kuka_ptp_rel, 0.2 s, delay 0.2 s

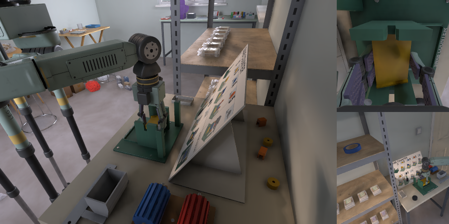R joints 76 98 -84 121 -80 91 -33, 623 -107 61, 0 0 -100, -98 20 0, 54. Torso joints 618. Base. Camera 765 -600 435, -15 83 -54, 99 14 -5

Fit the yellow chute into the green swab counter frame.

PTP_REL {A1 -0.05, A2 -0.43, A3 -0.77, A4 0.11, A5 -0.76, A6 -0.44, A7 0.07}
GRIP(46.4)
